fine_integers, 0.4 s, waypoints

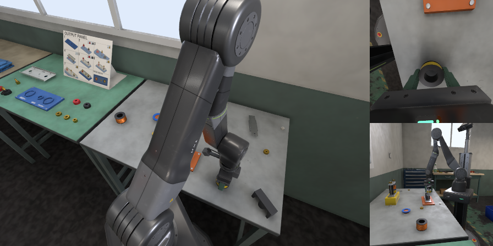R 120 -323 824, 0 0 -100, 64 -77 0, 57. Base. Head -27 47. Camera -99 -39 1508, 61 -31 -73, -45 -89 0
12023,-32270,82439,29545,10680,-35,5726,0,0,0,-4696,8153

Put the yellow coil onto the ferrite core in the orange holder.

21766,-27182,94064,29638,10564,-31,4728,19,4,-1,-4669,8144
